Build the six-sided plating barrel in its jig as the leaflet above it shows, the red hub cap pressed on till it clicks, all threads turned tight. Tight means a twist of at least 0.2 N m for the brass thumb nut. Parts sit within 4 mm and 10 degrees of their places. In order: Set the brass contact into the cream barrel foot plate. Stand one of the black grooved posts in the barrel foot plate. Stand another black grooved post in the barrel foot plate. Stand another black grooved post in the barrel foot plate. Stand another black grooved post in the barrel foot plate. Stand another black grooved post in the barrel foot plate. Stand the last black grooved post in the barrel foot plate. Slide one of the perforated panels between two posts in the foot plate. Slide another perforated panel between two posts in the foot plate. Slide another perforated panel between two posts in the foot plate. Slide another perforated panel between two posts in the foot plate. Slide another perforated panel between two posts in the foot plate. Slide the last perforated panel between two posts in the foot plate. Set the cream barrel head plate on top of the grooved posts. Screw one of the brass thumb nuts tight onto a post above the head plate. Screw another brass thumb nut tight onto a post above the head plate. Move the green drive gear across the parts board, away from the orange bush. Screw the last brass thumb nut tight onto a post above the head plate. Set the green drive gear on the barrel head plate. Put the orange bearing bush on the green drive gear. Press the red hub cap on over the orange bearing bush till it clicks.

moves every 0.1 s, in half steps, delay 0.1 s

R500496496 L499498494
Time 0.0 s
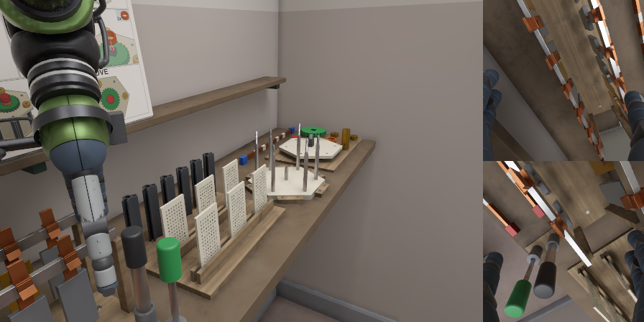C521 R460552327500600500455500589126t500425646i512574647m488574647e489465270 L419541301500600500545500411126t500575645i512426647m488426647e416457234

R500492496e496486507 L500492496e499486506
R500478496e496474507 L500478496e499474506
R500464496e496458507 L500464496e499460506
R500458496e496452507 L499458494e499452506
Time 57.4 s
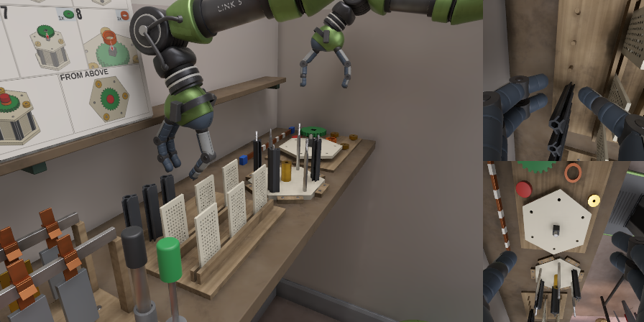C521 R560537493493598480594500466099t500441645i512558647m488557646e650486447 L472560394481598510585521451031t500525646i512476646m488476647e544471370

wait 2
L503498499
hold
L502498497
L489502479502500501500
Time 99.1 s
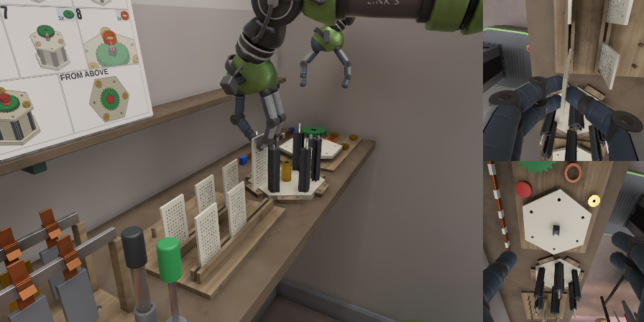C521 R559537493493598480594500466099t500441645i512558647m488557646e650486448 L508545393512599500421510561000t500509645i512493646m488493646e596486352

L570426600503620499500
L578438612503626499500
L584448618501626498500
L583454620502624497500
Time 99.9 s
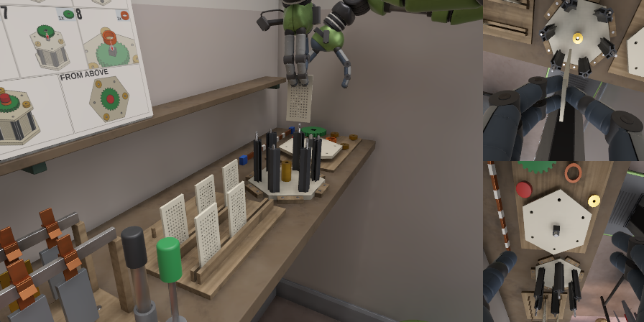C521 R559537493493598480594500466099t500441645i512558647m488557646e650486448 L532525429503599488549509587000t500509645i512493646m488493646e583485361

L535560546502582497500
L518554521502548497500
L507536504501520498500
hold
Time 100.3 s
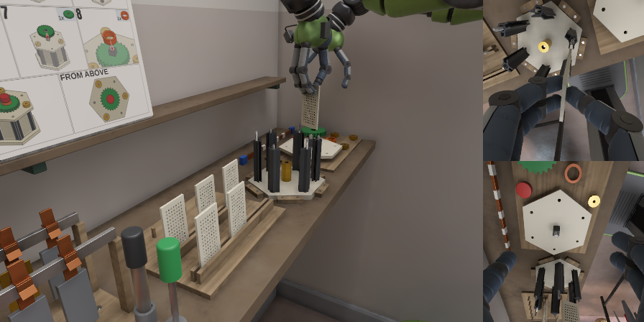C521 R559538494493598480594500466099t500441645i512558647m488557646e650486448 L539533439498599489587508549000t500509645i512493646m488493646e579484369

hold
hold
hold
L500504500497500501500
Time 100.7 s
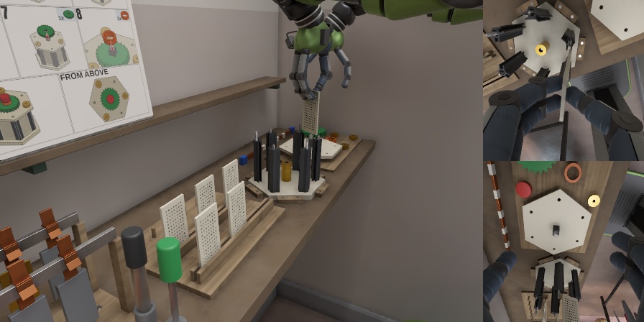C521 R560537493493598480594500466099t500441645i512558647m488557646e650486448 L539535439497599489588507547000t500509645i512493646m488493646e579484369

L500506500496500502500
L501506498
L501504498
L502506497
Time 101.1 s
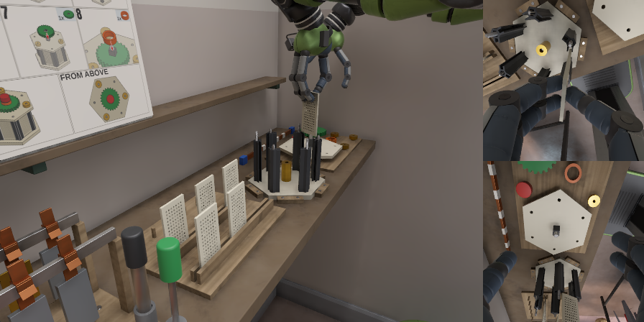C521 R559538493493598480594500466099t500441645i512558647m488557646e650486448 L539536439497599487588509547000t500509645i512493646m488493646e579484370

L501508498
L501510498
L501510498
Li500505498m500508496
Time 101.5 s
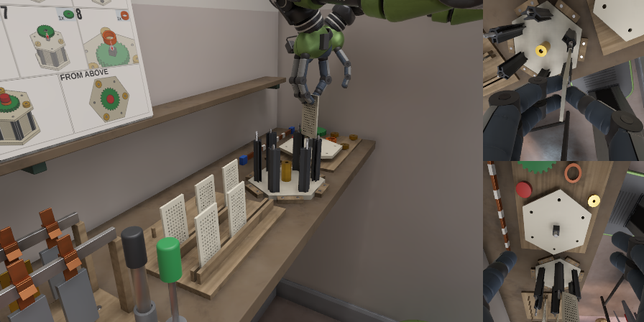C521 R560537493493598480594500466099t500441645i512558647m488557646e650486448 L539538439497599487588509547000t500509645i512493646m488493646e579484370

hold
hold
L501528498500502500500
L501556498
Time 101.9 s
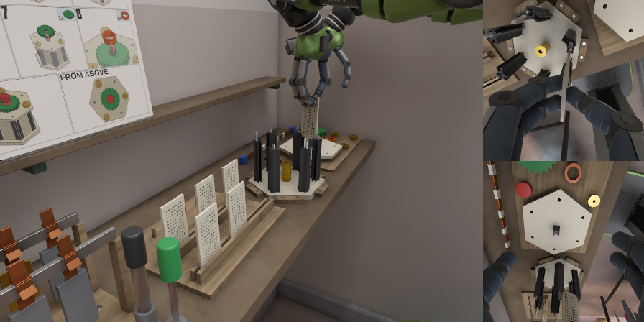C521 R559537493493598480594500466099t500441645i512558647m488557646e650486448 L539539439497599487588509547000t500509645i512493646m488494646e579484370

L501578498
L501584498
L501584498
L501580498
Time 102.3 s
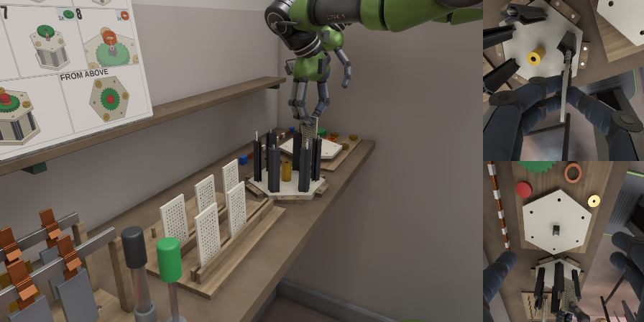C521 R559537493493598480594500466099t500441645i512558647m488557646e650486448 L539554439497599487588509546000t500509645i512493646m488494646e578483371

L501560498
L501536498
hold
hold
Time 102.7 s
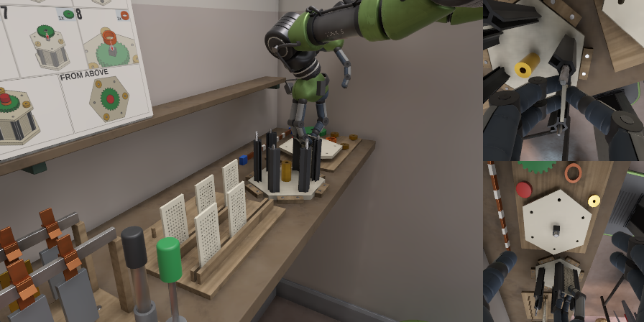C521 R559537493493598480594500466099t500441645i512558647m488557646e650486448 L539562439497599487588509546000t500509645i512493646m488494646e577483373

hold
L502502497t500495498i500504498m500505498
Lt500498499i500501499m500502499
Lt500501500i500499500m500499500
L501500498t500502500i500498500m500498500
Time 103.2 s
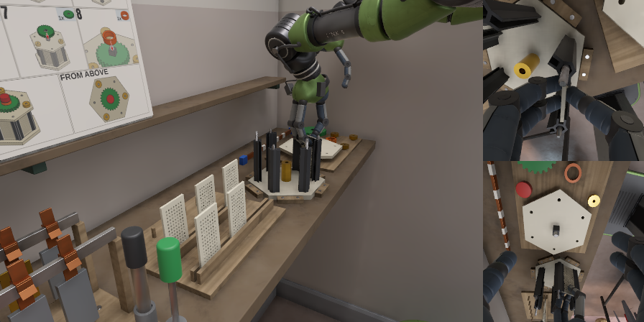C521 R560537493493598480594500466099t500441645i512558647m488557646e650486448 L539563439497599487588509546002t500511645i512491646m488492646e577483372

L501498498t500503500i500497500m500497500
L501492498t500504500i500496500m500496500
L501470498t500506500i500493500m500492500
L501446498500496500500t500505501
L494430491498482499500
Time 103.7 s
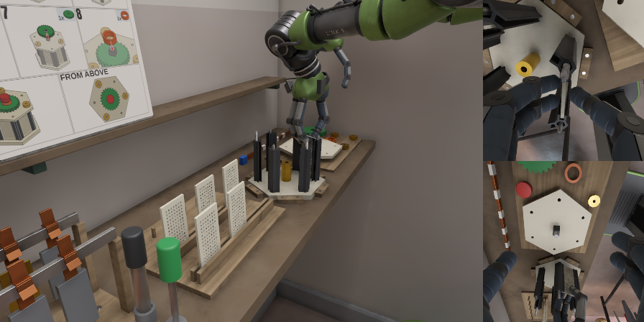C521 R559538493493598480594500466099t500441645i512558647m488557646e650486448 L539560439497599487588509546012t500516645i512487646m488487646e577483372

L481430481498460499500
L453444459497428498500
L427462436497398498500i500499501
L407478419497380498500
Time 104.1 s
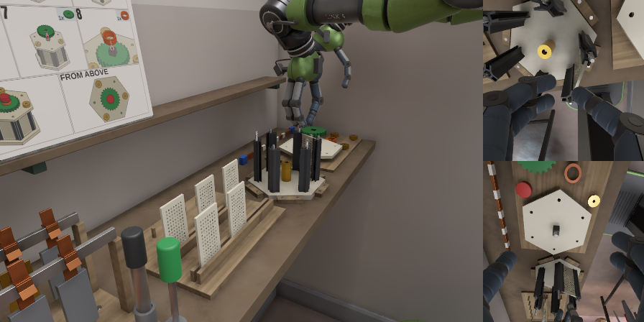C521 R560537493493598480594500466099t500441645i512558647m488557646e650486448 L534549435501599485572509569017t500518646i512484646m488484646e579484368

L398488411497372498500
L393492407499370497500
L394496406499370497500
L394498406499370497500
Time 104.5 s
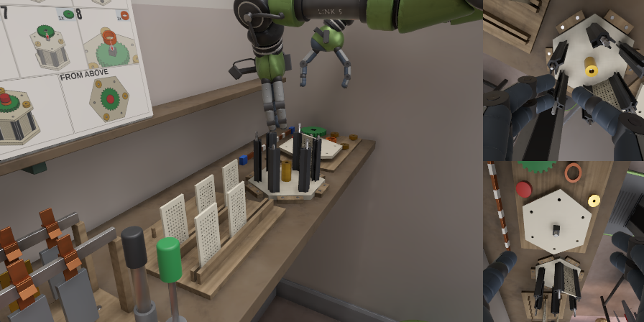C521 R559537493493598480594500466099t500441645i512558647m488557646e650486448 L514547418515598492494509599017t500518646i512483647m488484646e581485360

L396504407499372497500
L404516412499374497500
L415532424499382497500
L445542449500412500500
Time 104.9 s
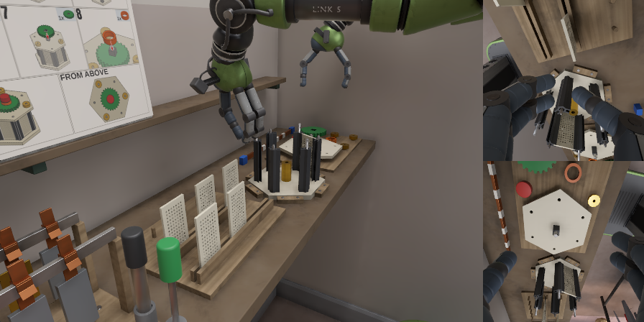C521 R559537493493598480594500466099t500441645i512558647m488557646e650486448 L499548404520598504434511574017t500518646i512483647m488484646e580485358

L472546473499448502500
L492534490
hold
L503504499499498502500
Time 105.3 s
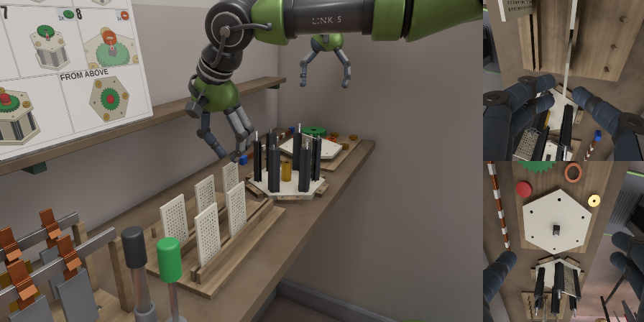C521 R559537493493598480594500466099t500441645i512558647m488557646e650486448 L493555400518598510414511550017t500518646i512483647m488484646e579485358

hold
hold
L503520499t500496500i500505500m500503501
L503538499t500495500i500506500m500504501
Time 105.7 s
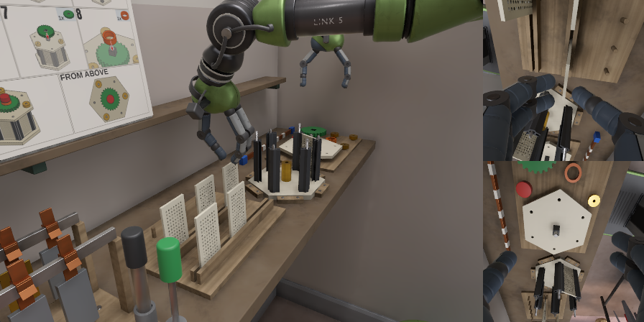C521 R559537493493598480594500466099t500441645i512558647m488557646e650486448 L493556400518598510414511549016t500517646i512484647m488484646e580485357

L503544499t500495500i500506499m500504500
L501532498t500495500i500506500m500506500
L501516498t500495500i500506500m500506500
Lt500495500i500505500m500505500
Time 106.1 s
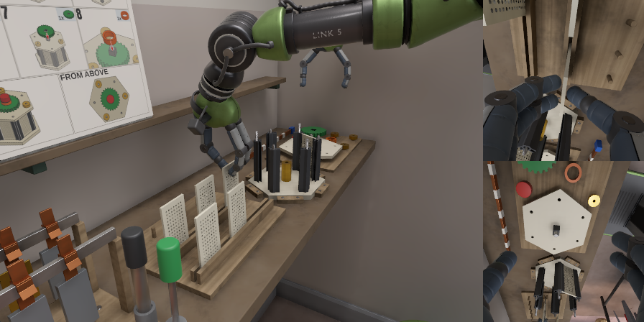C521 R559537493493598480594500466099t500441645i512558647m488557646e650486448 L494562400518598510414511549005t500511646i512490647m488489647e578485358

Lt500495500i500505500m500506500
Lt500497499i500503499m500502499
Lt500495497i500505497m500504497
L503496499t500491495i500507496m500506496
L500478500
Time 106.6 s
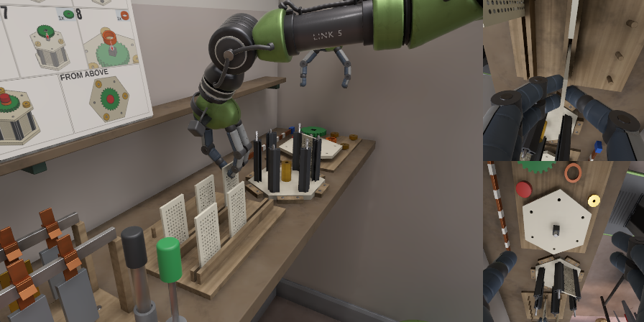C521 R559537493493598480594500466099t500441645i512558647m488557646e650486448 L494562400518598510414511549000t500509646i512492647m488492647e578485358

L500454500i500507497m500507498
L501434498i500508497
L504424500500502500500
L513418513500512500500
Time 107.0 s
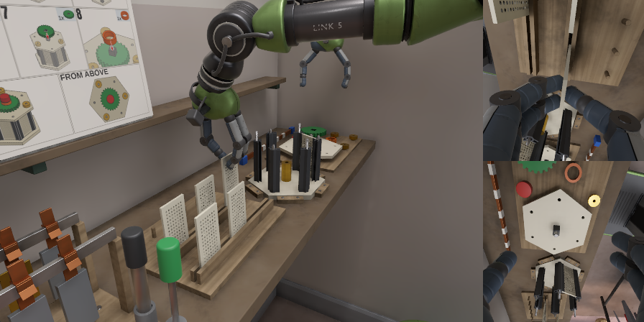C521 R559537493493598480594500466099t500441645i512558647m488557646e650486448 L493555400517598510414510549000t500508645i512493647m488492647e580485357

L523414531500526500500
L541416559502544501500
L559422584502556501500
L573432602502564501500
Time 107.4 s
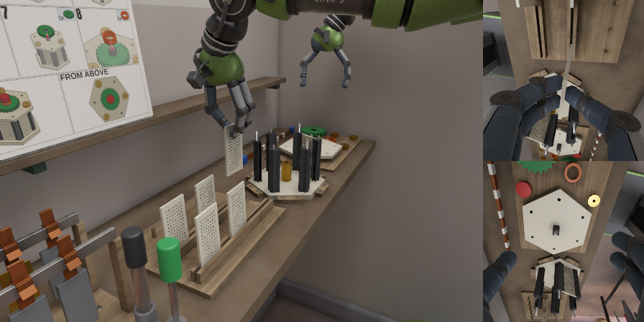C521 R559537493493598480594500466099t500441645i512558647m488557646e650486448 L498540406518598507423510564000t500508645i512493647m488492647e581485358

L579438611502566501500
L580444613503568499500
L581448616503568499500
L582458617501570498500
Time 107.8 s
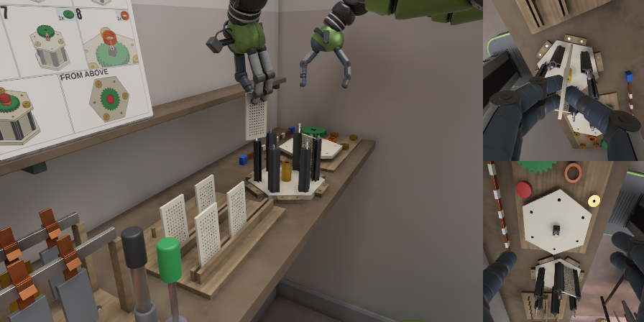C521 R559537493493598480594500466099t500441645i512558647m488557646e650486448 L509531423518598501450509586000t500508645i512493647m488492647e580485361

L581472616503570499500
L567508596504562498500
L551540569504552498500
L529558537501532498500
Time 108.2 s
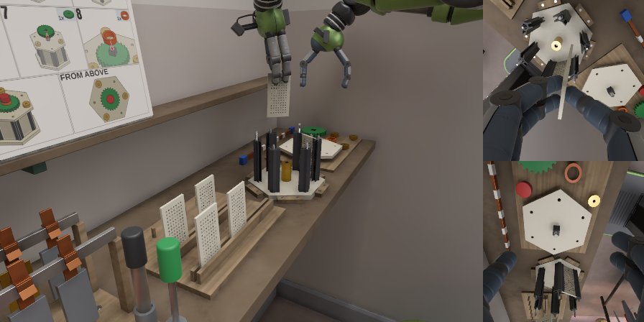C521 R559537493493598480594500466099t500441645i512558647m488557646e650486448 L522526442517598494489508599000t500508645i512493647m488492647e576484369

L512552515501516498500
L503534502
hold
hold
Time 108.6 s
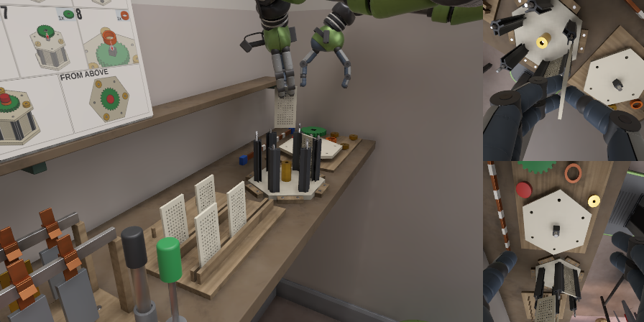C521 R559538493493598480594500466099t500441645i512558647m488557646e650486448 L526535447517598491503508600000t500508645i512493647m488492647e575483371

L501500498502500501500
hold
hold
L501502498497498501500
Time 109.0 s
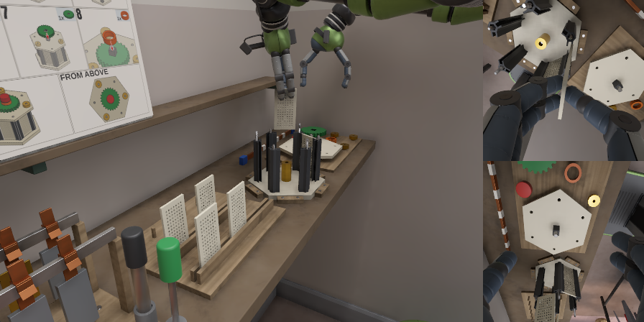C521 R560537493493598480594500466099t500441645i512558647m488557646e650486448 L526536447517598492503507600000t500508645i512493647m488492647e575483371

L501504498496498500500
L503504499496498500500
L503504499
L501504498
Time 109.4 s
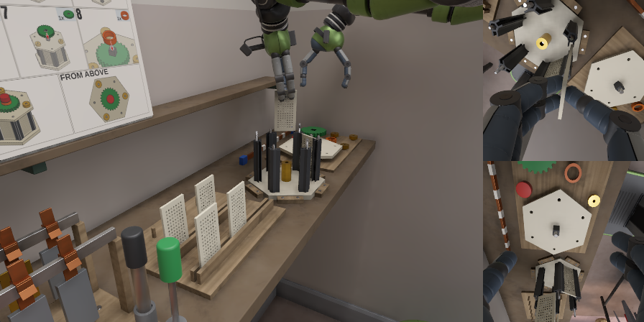C521 R559537493493598480594500466099t500441645i512558647m488557646e650486448 L526536447518598490502510600000t500508645i512493647m488492647e575483372

L501508498
L501510498
L501510498
hold
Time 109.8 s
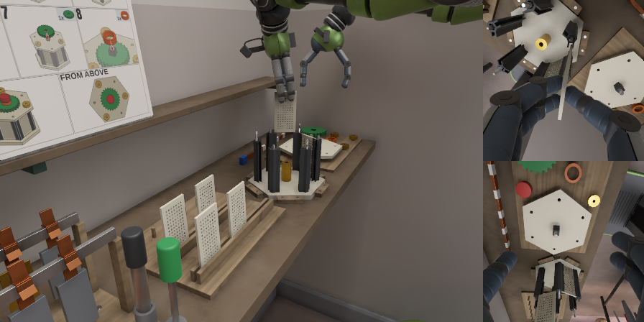C521 R560537493493598480594500466099t500441645i512558647m488557646e650486448 L526537447517598490502510600000t500508645i512493647m488492647e575483372

L502508497
hold
hold
L502500497t500493498m500508497
L502494497
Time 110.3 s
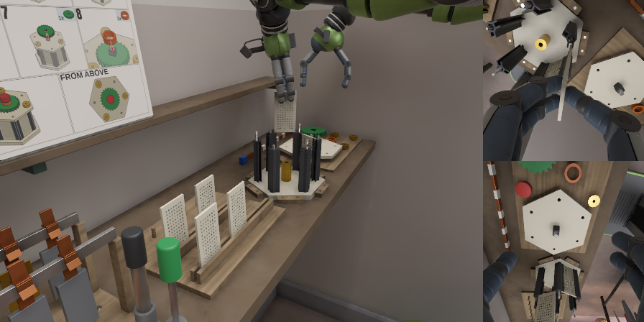C521 R560538493493598480594500466099t500441645i512558647m488557646e650486448 L526538447517598490502509600000t500508645i512493647m488492647e575483372

L502494497
hold
hold
hold
L502494497502500501500
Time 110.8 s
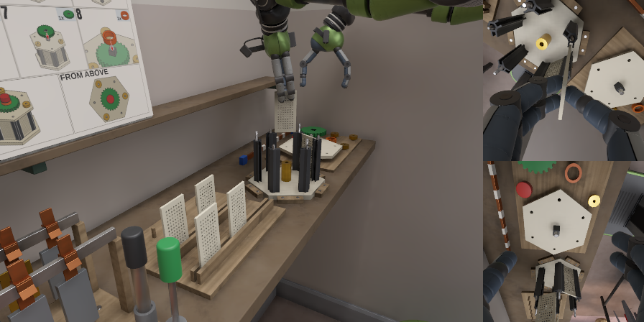C521 R559538493493598480594500466099t500441645i512558647m488557646e650486448 L526537447517598490502510600000t500508645i512493647m488492647e575483372

L502494497503500502500
hold
hold
L502504497
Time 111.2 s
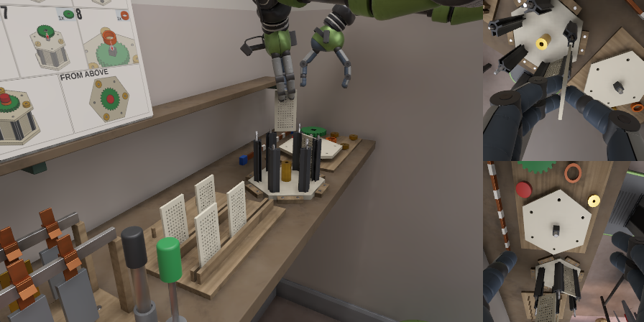C521 R560537493493598480594500466099t500441645i512558647m488557646e650486448 L526536447517598491502508600000t500508645i512493647m488492647e575483371

L501508498
L501510498
L501508498
L501506498
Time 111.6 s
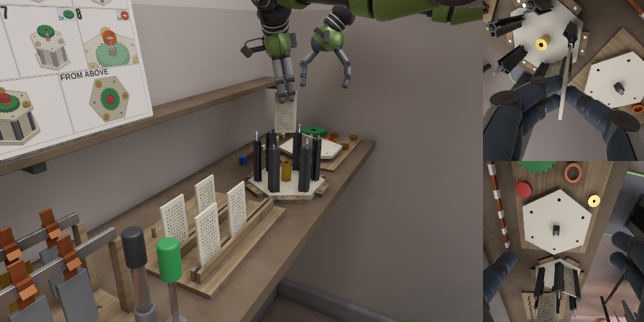C521 R559537493493598480594500466099t500441645i512558647m488557646e650486448 L526538447517598491502508600000t500508645i512493647m488492647e576483371

hold
hold
hold
L501528498
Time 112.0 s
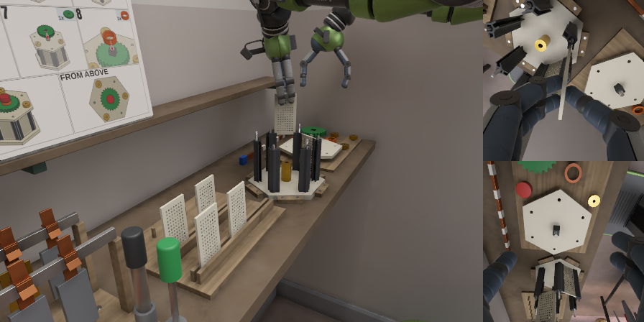C521 R559537493493598480594500466099t500441645i512558647m488557646e650486448 L526539447517598491502508600000t500508645i512493647m488492647e576483371

L503556499500502500500
L503578499
L501582498
L501584498502500501500
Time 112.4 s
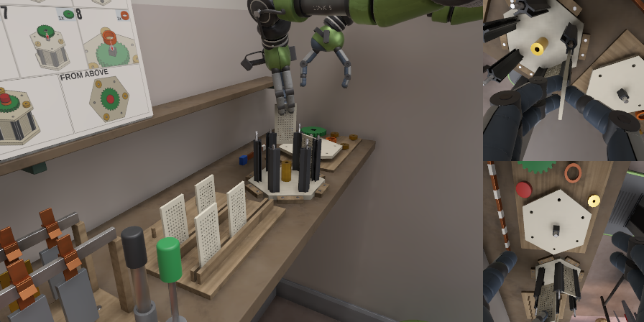C521 R560537493493598480594500466099t500441645i512558647m488557646e650486448 L526546447517598491503509600000t500508645i512493647m488492647e575483371

L501580498
L501560498
L501536498
hold
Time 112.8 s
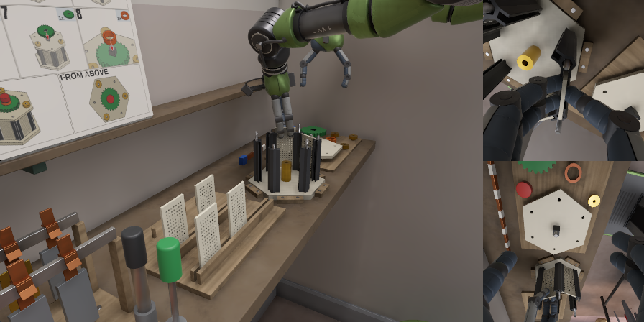C521 R559537493493598480594500466099t500441645i512558647m488557646e650486448 L526561447517598492503508600000t500508645i512493647m488492647e573482373

hold
hold
L501500498t500495497i500506497m500506497
L501502498t500498499i500502499m500502499
L501500498t500501500i500499500m500499500
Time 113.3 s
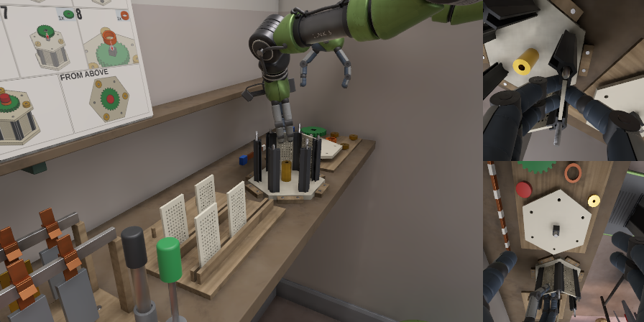C521 R560537493493598480594500466099t500441645i512558647m488557646e650486448 L526562447516598492503508600000t500509645i512493647m488492647e573482373

L501498498t500502500i500498500m500498500
Lt500503500i500497500m500497500
L501492498t500504500i500496500m500496500
L501470498t500508500i500492500m500493500
L502448497
L497432489500496500500t500504500
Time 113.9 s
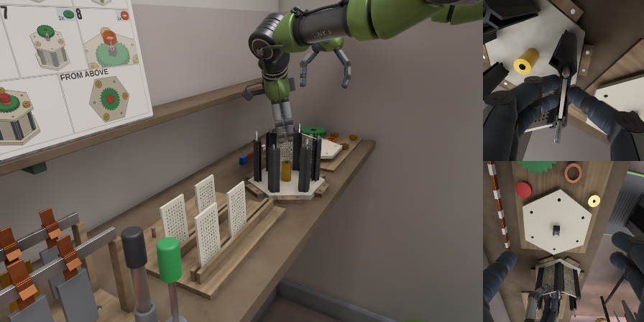C521 R559538493493598480594500466099t500441645i512558647m488557646e650486448 L526560447516598492503508600012t500516645i512486647m488486647e574482372

L493430474499490502500
L477442439500476504500
L463460401499464506500
L451478371497452508500
